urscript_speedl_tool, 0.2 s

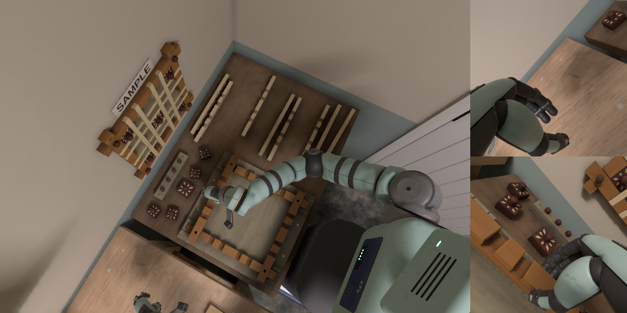R -70 1027 150, 0 100 -1, -88 1 47, 23, tips 12 21 104, 18 56 105, 3 57 105. L -248 981 -173, 0 100 0, 88 0 -48, 25, tips 12 -20 104, 18 -58 105, 4 -58 105. Base. Camera 1091, 0 96 28, 100 0 0

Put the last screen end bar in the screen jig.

speedl(in_tool([-0.001, -0.003, 0.020, -0.02, -0.04, 0.09]), a=5) # right
rq_move(230) # right
set_thumb([0.000, 0.000, 0.000]) # right
set_index([0.000, 0.000, 0.000]) # right
set_middle([0.000, 0.000, 0.000]) # right
speedl(in_tool([0.000, 0.000, 0.000, 0.00, 0.00, 0.00]), a=5) # left
rq_move(176) # left
set_thumb([0.000, 0.000, 0.000]) # left
set_index([0.000, 0.000, 0.000]) # left
set_middle([0.000, 0.000, 0.000]) # left
set_base([0.000, 0.000, 0.00])
